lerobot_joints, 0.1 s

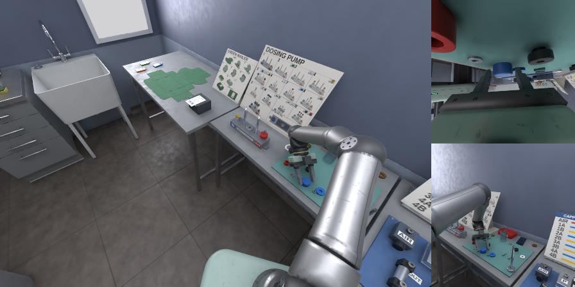R joints 24 70 34 73 -48 102 -5, 512 -134 22, -71 -35 -62, 44 -90 0, 53. Torso joints 577. Base. Camera 9 169 729, 65 17 -74, 25 -97 0
{"j1.pos": 24.1, "j2.pos": 70.0, "j3.pos": 33.7, "j4.pos": 72.6, "j5.pos": -48.3, "j6.pos": 101.7, "j7.pos": -5.0, "grip.pos": 48, "t1.pos": 576.7, "forward.pos": 0.0, "left.pos": 0.0, "turn_left.pos": 0.0}

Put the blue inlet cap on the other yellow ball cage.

{"j1.pos": 24.1, "j2.pos": 69.9, "j3.pos": 33.7, "j4.pos": 72.6, "j5.pos": -48.3, "j6.pos": 101.7, "j7.pos": -5.0, "grip.pos": 33, "t1.pos": 576.7, "forward.pos": -0.1, "left.pos": 0.0, "turn_left.pos": 0.0}
